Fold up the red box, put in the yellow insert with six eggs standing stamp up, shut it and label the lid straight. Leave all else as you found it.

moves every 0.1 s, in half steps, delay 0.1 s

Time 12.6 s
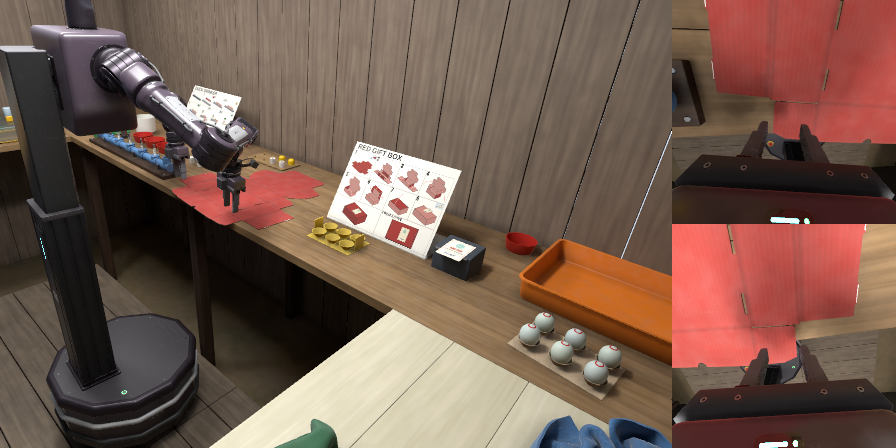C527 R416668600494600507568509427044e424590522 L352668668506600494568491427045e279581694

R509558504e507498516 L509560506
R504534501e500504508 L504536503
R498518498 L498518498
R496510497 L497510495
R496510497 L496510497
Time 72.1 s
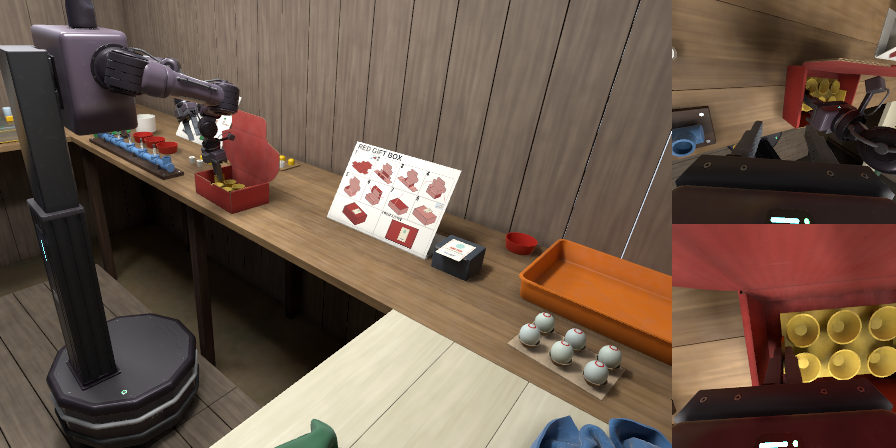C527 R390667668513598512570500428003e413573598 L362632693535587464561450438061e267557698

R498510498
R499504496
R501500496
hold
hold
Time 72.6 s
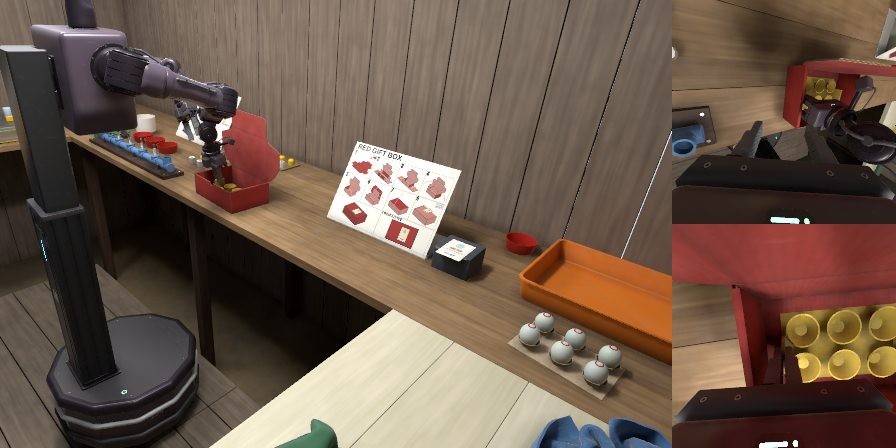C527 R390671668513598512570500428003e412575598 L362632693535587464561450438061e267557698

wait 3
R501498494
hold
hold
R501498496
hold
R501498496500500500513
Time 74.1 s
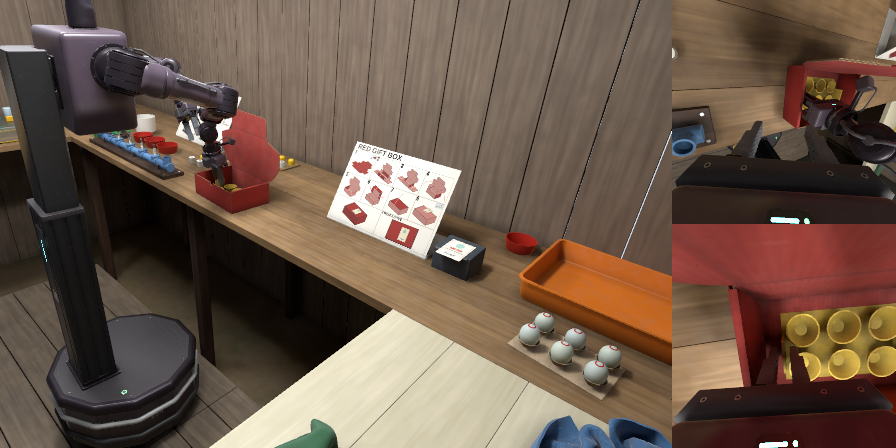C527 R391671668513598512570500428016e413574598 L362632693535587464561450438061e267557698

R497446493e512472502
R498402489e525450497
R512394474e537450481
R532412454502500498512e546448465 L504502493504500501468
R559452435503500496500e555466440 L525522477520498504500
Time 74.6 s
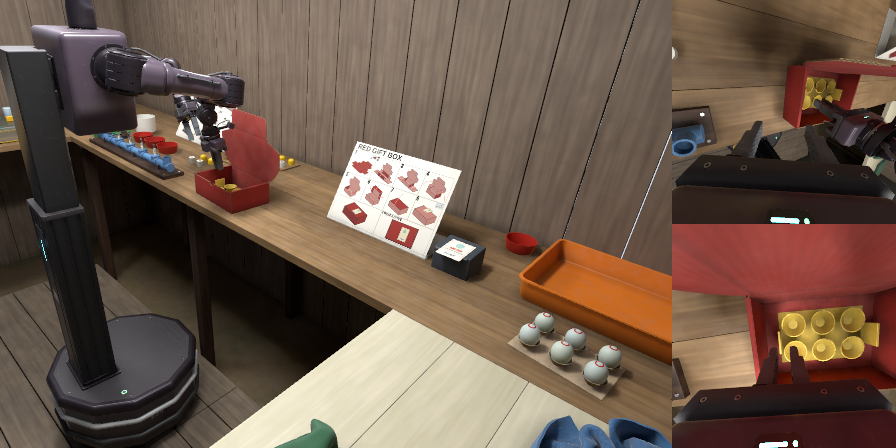C527 R392652664513598513570500428016e419566595 L362632693535587464561450438061e267557698

R578490418503500495500e558484420 L547540459535496509500
R588508412505500495500 L559548451543494511500
R589508415507500495500 L561548452545494511500
R585508416505500495500 L557548453545494511500
R580508419506500493500e528492397 L553544454543494509500
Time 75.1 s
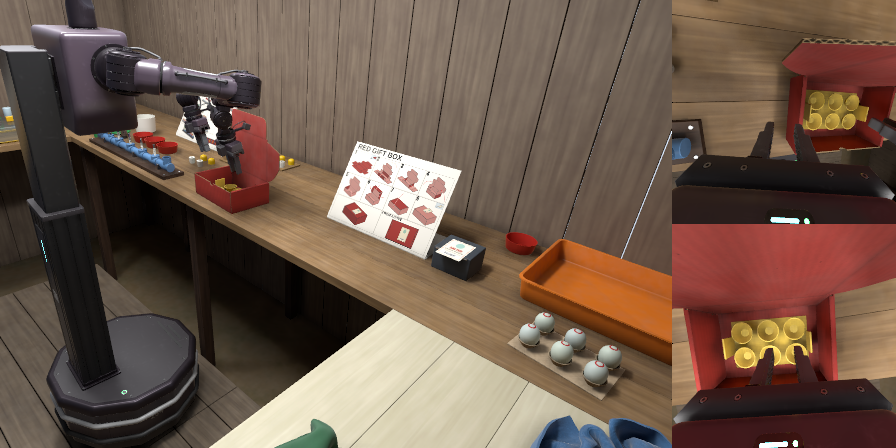C527 R415649643518597518570501428028e435561571 L376644682527596497567479429029e283561700

R565506434e518490416 L543536462533494507500
R545504452503500496500e508494440 L530524474523496505500
R521502476 L513512488514498503500
hold
R498496502
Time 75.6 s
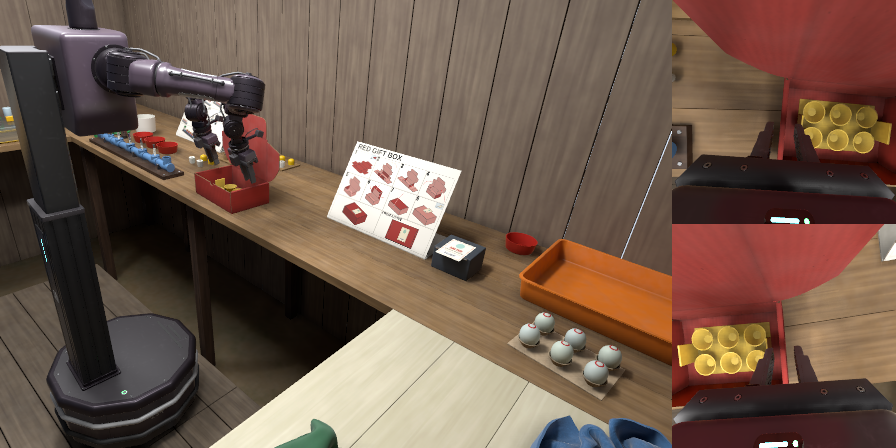C527 R429651630521596521570500429028e439559550 L385651675521596521570500429029e308566696

hold
R498498500 L498498498
hold
L499498496
R498500502 L499498496
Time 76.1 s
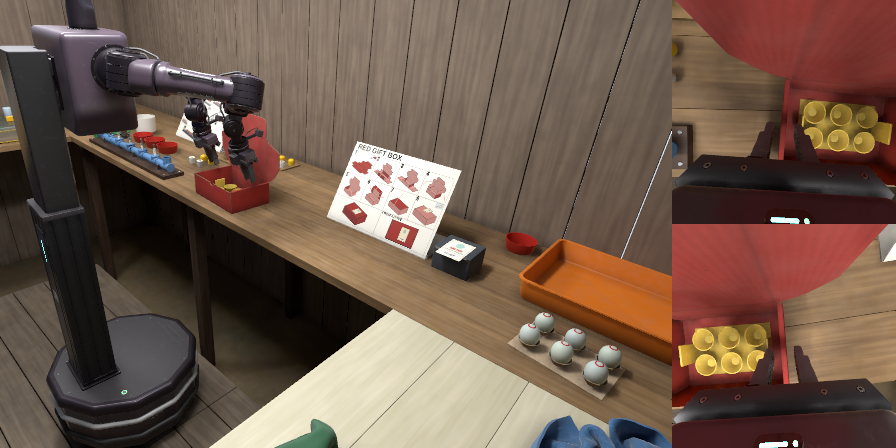C527 R428651630521596521570500429028e439559550 L385651675521596521570500429029e308566696

hold
hold
hold
R500520498 L500522500
R502544498 L502546500
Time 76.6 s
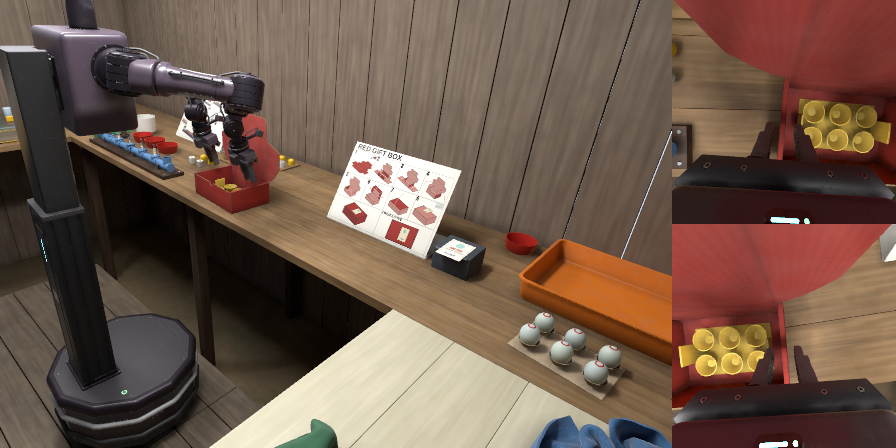C527 R428652630521596521570500428028e439559551 L385652675521595521570500429029e308566696

R504558501 L504556501
R505558505 L505556505
R505548503 L503548505
R502534502 L502534502e508510493
R498516500 L500516500
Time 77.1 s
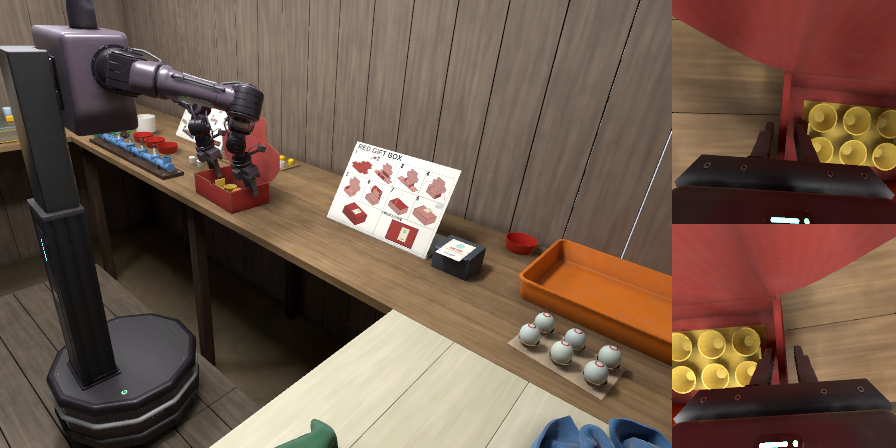C527 R430666631521596520570500428028e438566553 L387666676521596521570500429029e309573694

hold
hold
R500498500500500500479 L498500500500500500479
R500498500
hold
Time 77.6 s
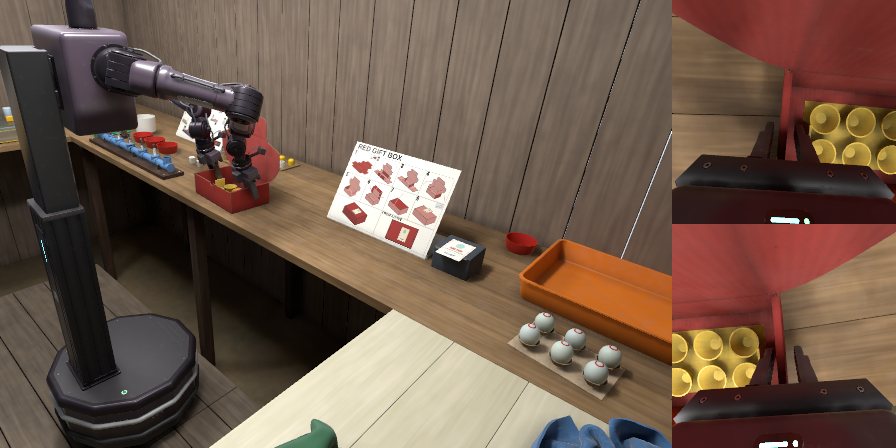C527 R430668631521596521570500429028e438567553 L387668676521596521570500429029e310573694

hold
hold
hold
L498496500
R498492498 L498490500
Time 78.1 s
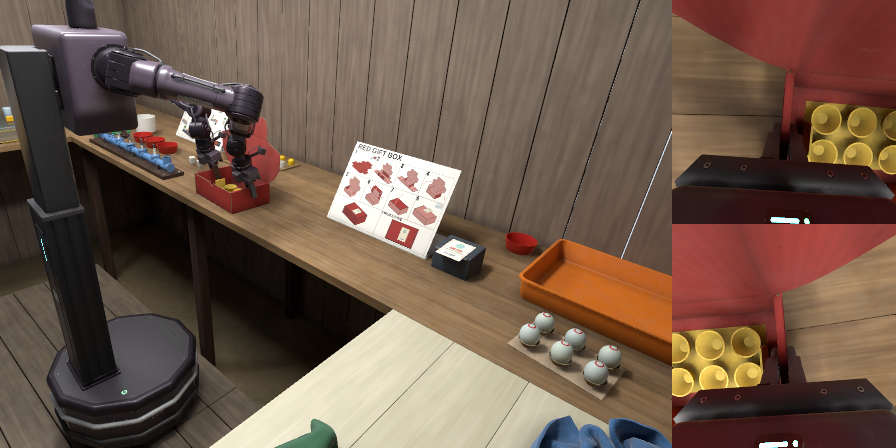C527 R430668631521596521570500429009e438567553 L387668676521596521570500429009e310573694

R496484497 L496484497
R490482490 L489480492
R481482484e503490495 L481482484
R478488479e503490495 L477488481
R479494481 L479494481
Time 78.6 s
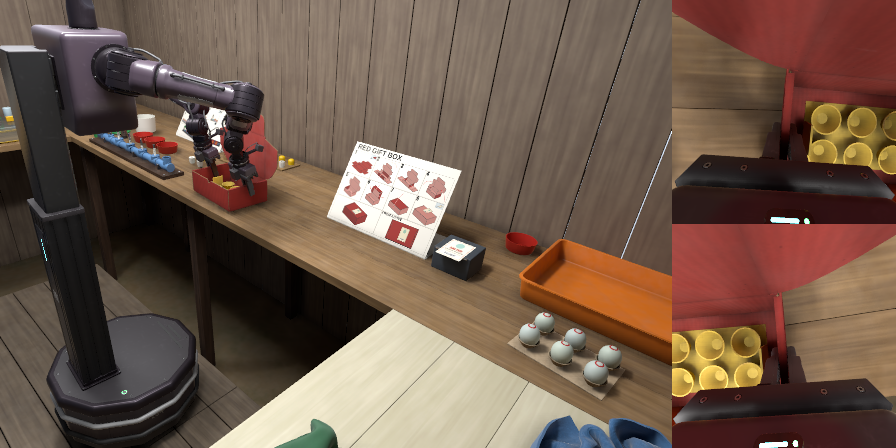C527 R428664629521596521570500429009e438565552 L384664674521596521570500429009e309572694

R488498487 L486498487
hold
hold
hold
hold
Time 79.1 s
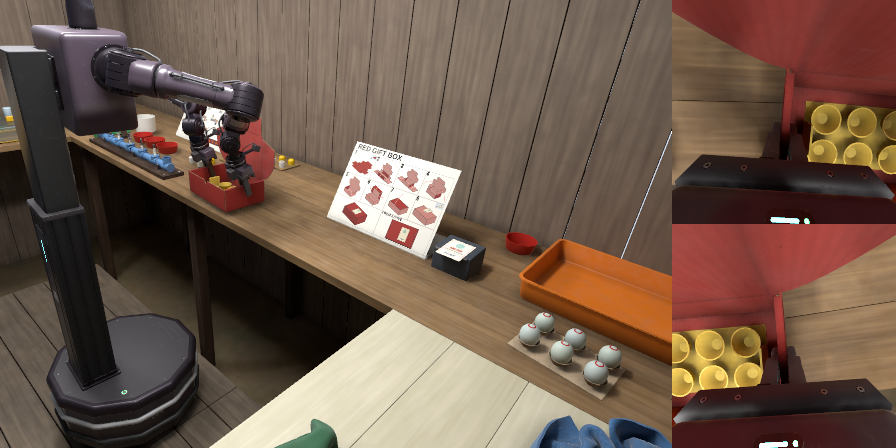C527 R426664627521596521570500429009e439565550 L382664672521596521570500429009e308572695

B500497500
B501491501
B502484501
B503478502
R503500495 B504472502
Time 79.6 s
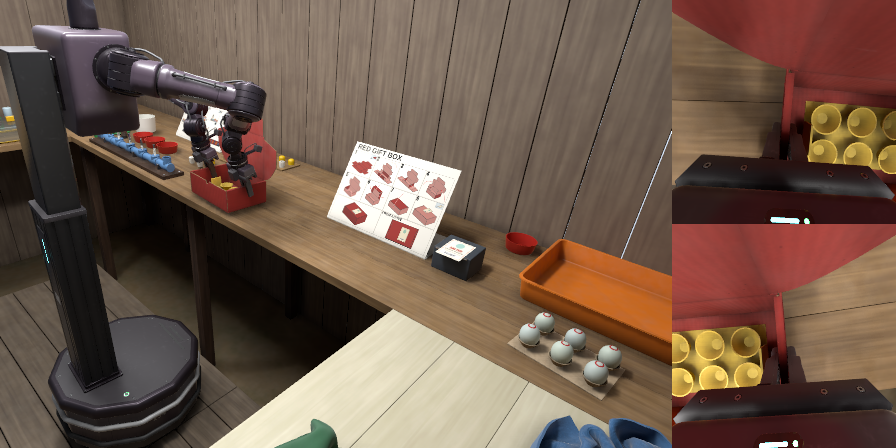C527 R429664625521596521570500429009e441565548 L385664669521596520570500429009e310572692

B504467502
B505462503
B505457504
B506452503
B507448504
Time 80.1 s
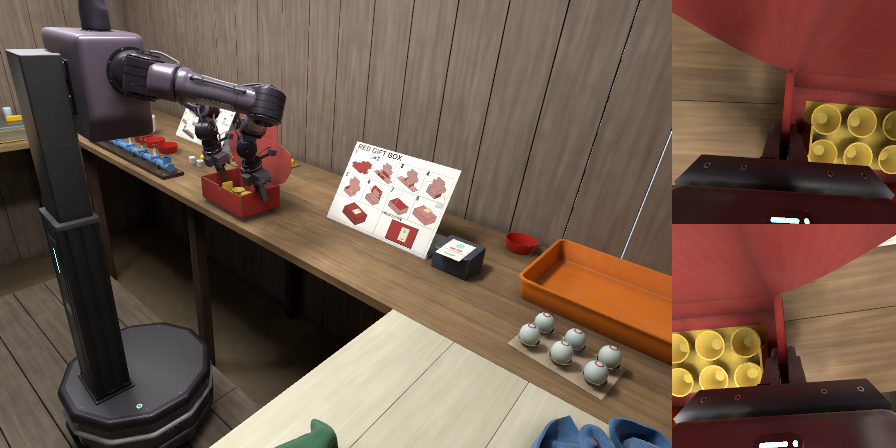C527 R444663613521596521571500430009e457565537 L400664657521596521571499430009e325572680

B507444504
B507441504
B508439505
B508437505
B508436505
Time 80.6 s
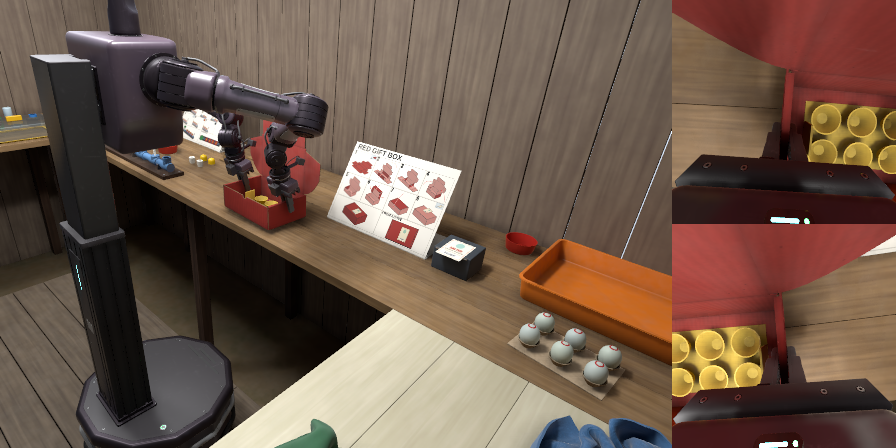C527 R470664594520596521572500431009e483565520 L425664637520596521572500431009e348572660

B508435505
B508435505
B508435505
B509436505
B508437504
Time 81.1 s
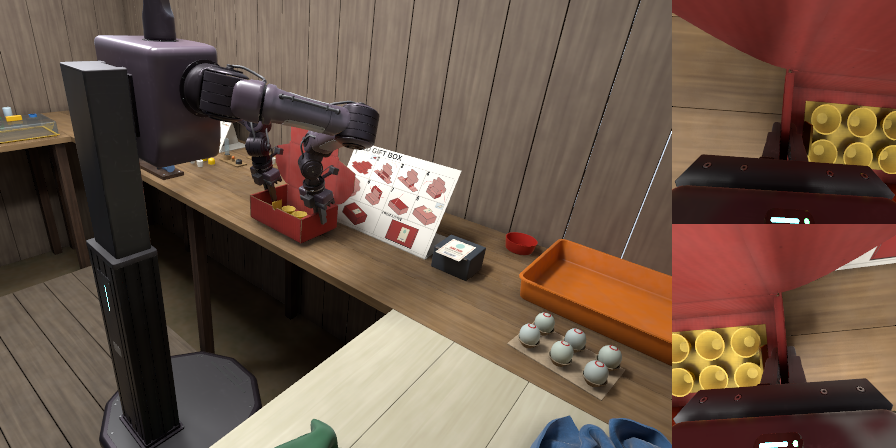C527 R499664574519596522574501432009e512565501 L453664616520596522574500432009e374572638

B508440505
B507444505
B507447504
B506450503
B505455503
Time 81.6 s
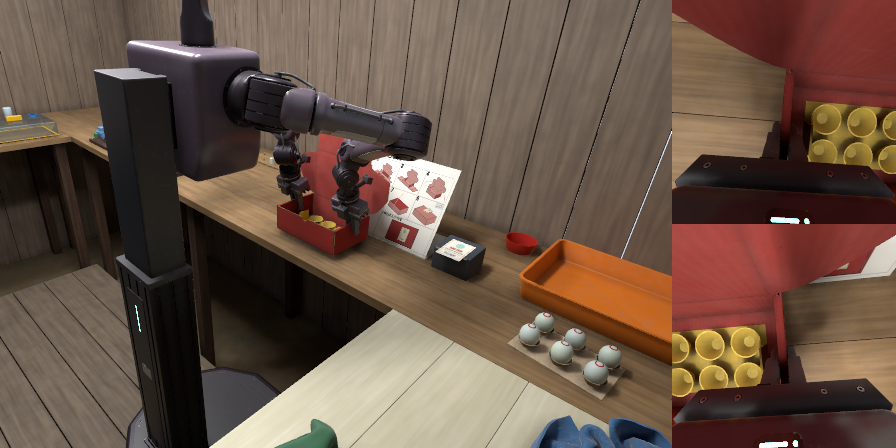C527 R524664558519596522575500434009e540565484 L478664599519596522575500434009e399572619

B505460503
B505465503
B504470503
B503476502
B502482501
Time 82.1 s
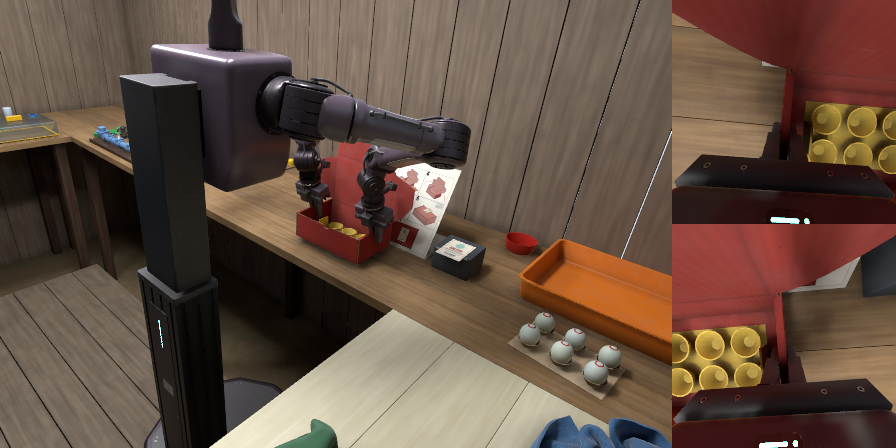C527 R540664547519596522575500434009e558565473 L493664588519596522575500434009e416572606

B501488501
hold
hold
hold
hold
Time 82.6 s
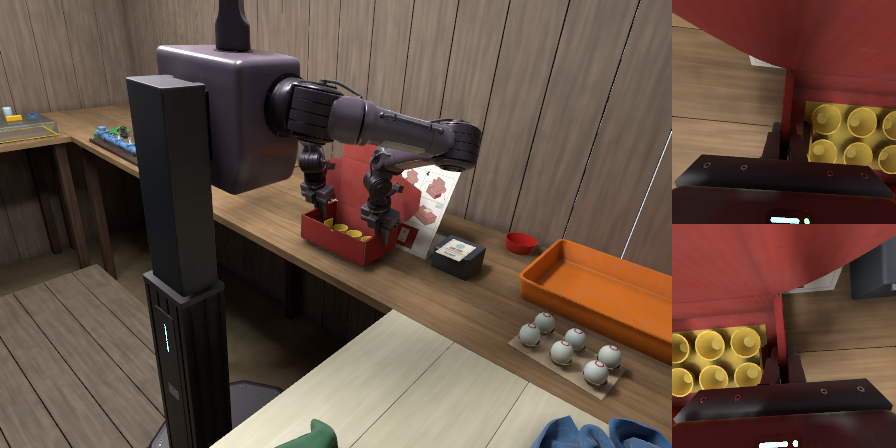C527 R543664545519596522576500435009e562565470 L496664586519596522576500435009e420572603

hold
hold
hold
hold
hold
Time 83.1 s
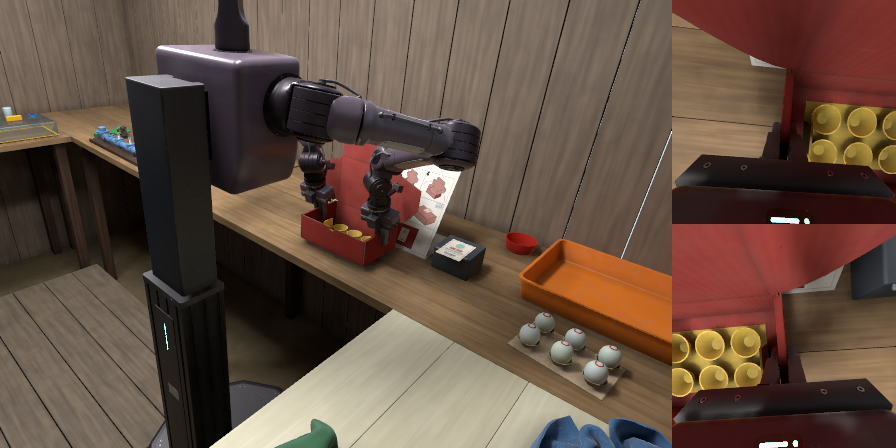C527 R543664545519596522576500435009e562565470 L497664586519596522576500435009e420572603

R498508500 L498508500
R498518498 L498518500
R498518498 L498518498
R498512500500500500519 L498512500500500500519
hold
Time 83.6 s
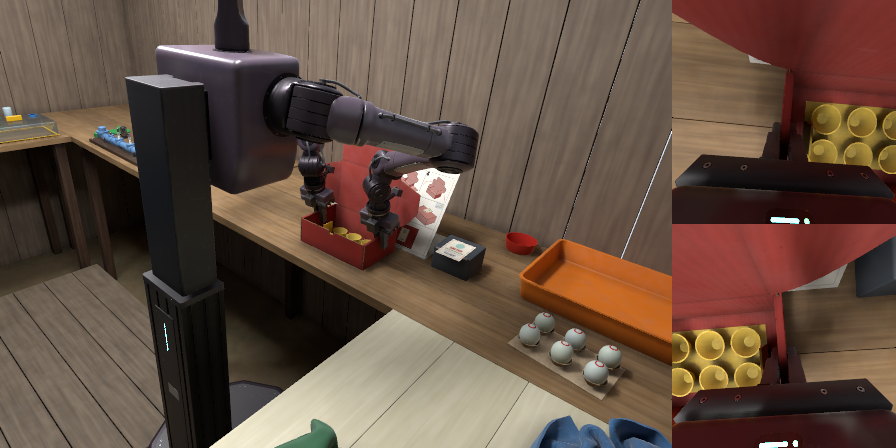C527 R543668545519596522576500435009e562566470 L496668586519596522576500434009e420574602

R498500498
hold
hold
hold
R498490498 L498492498
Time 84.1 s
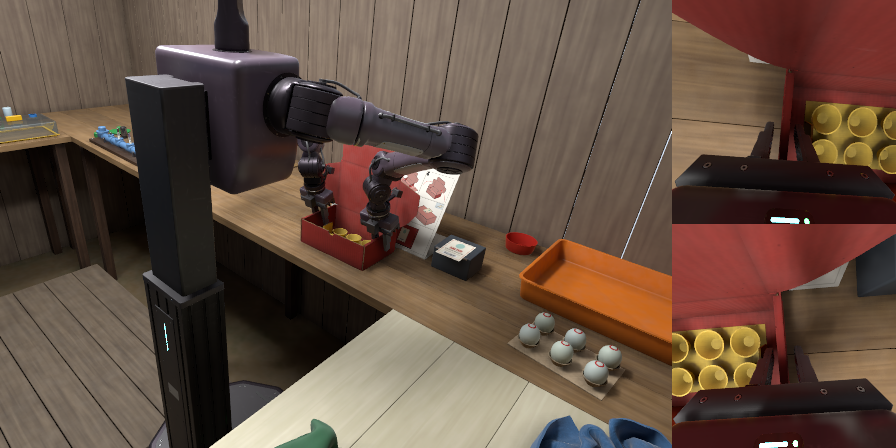C527 R543668545519596522576500435028e562567470 L496668586519596522576500434028e420574602

R494442491 L493454494
R492398478e512454474 L486412491498500500532
R510406445500498500500e511452437 L471398500487502495500
R533440413500492498532e504466393 L457408511473504490500
R552474397500478498500e491472359 L443424529462504488500
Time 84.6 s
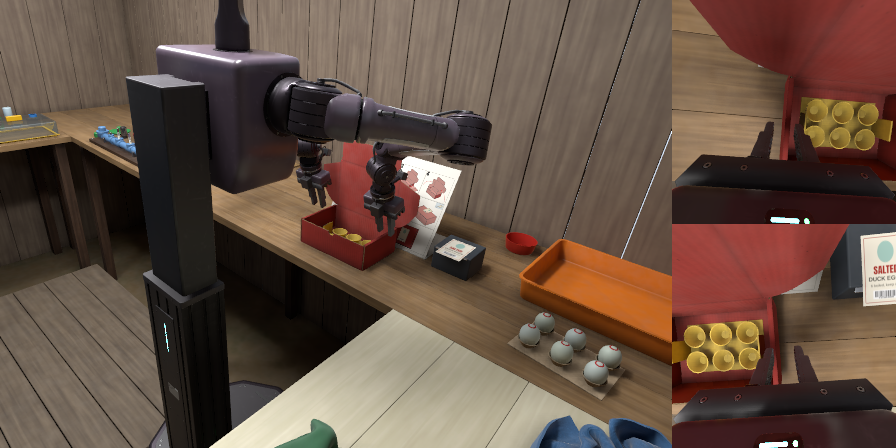C527 R545650537519595523577501436028e564559462 L492650586522596515575493434028e414568605

R567498394500462498500 L434438541456506487500
R577506398501456496500 L430446551454506484500
R582506401501454496500 L430452551455506482500
R586506403501454496500 L444460543464506486500
R585506405503454496500 L459470530473504490500
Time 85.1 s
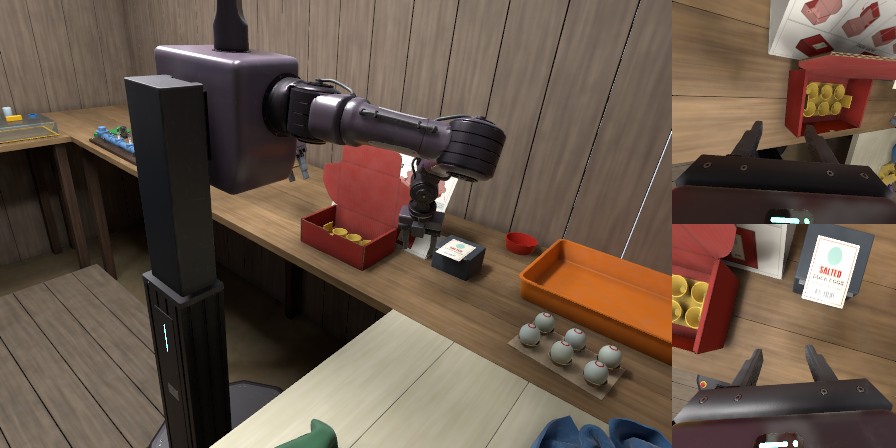C527 R566650508512595530595499468060e555553422 L474634598535590476568457440060e379559603

R586506403503454496500 L480484516
R584506403501454496500 L493496505496500499500
R584508403501454496500
R584506403501454496500
R584504403501454494500
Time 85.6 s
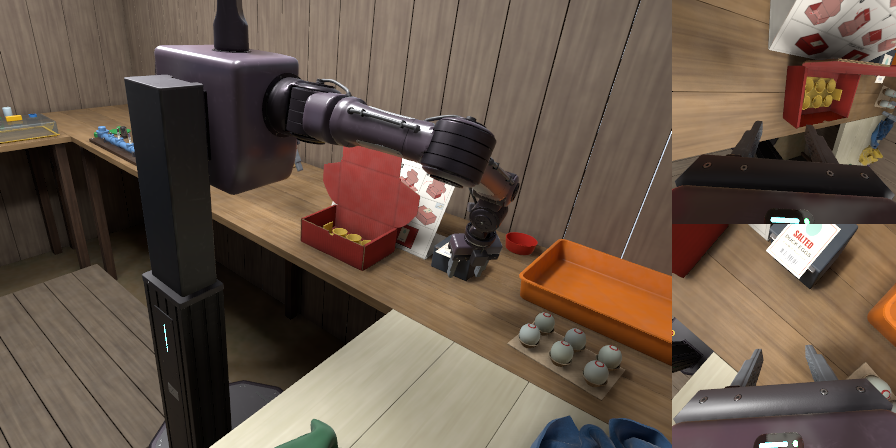C527 R590652482500594534599496511060e546551409 L471632601538587467565450443060e374558601

R581506405503456495500
R578512412501458496500
R574516418501460496500
R565522434501472496500e544518571
R551524451498488498500e537518567
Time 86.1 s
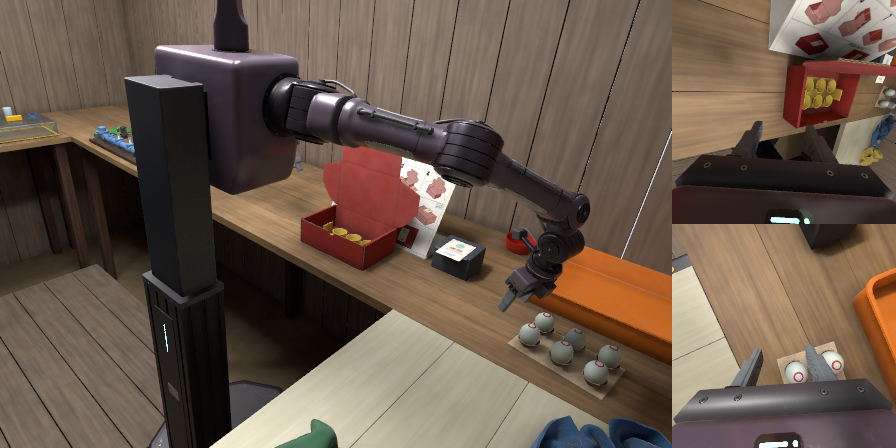C527 R613656457489593534587492549060e552554418 L471632601538587467565450443060e374558601

R530514472498496498500
R509504488
hold
hold
hold
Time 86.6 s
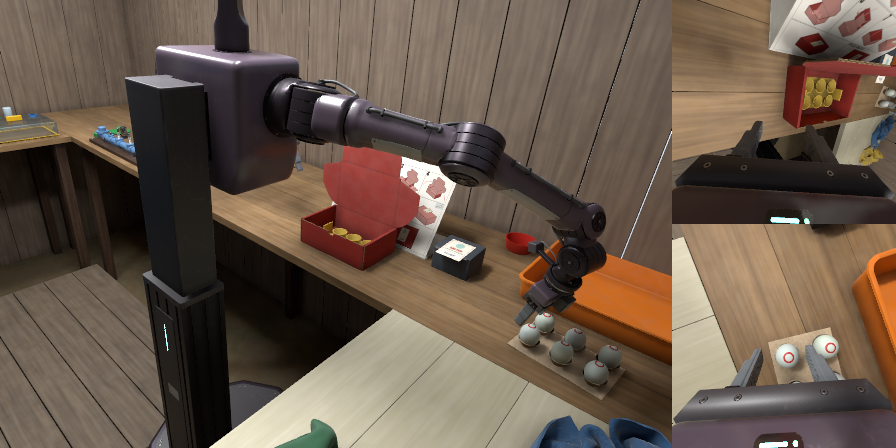C527 R618659452489593534585492552060e557557427 L471632601538587467565450443060e374558601

hold
R498500502
R496500501 L495500503
hold
L496500501
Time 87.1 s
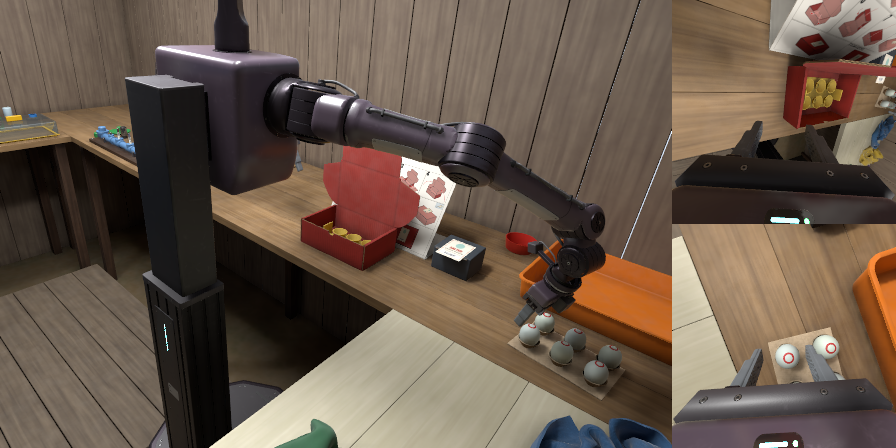C527 R619659453489594533585492552060e557557427 L471632601538587467565450443060e374558601

hold
hold
R509504498
R518514493
R513530497
R502542498500500500495
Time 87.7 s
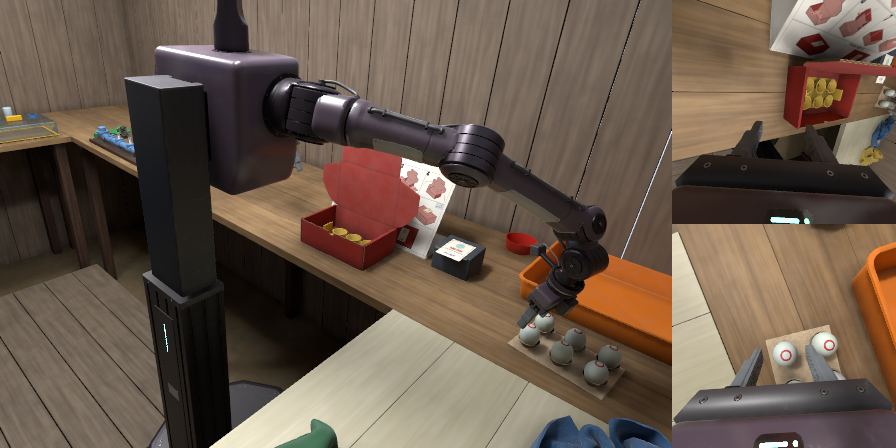C527 R621661452489594533585492552060e559559431 L470632601538587467565450443060e374558601

R496540499
R496534499
R496522499
R498508502
R498500500500500498497
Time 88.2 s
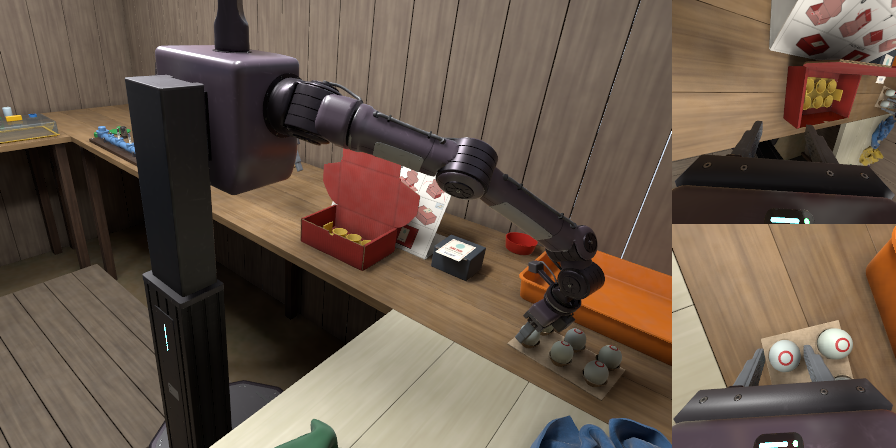C527 R621671452488593534585492552055e559566437 L470632601538587467565450443060e374558601

hold
hold
R498498500500500500495
hold
R496498501498500500495
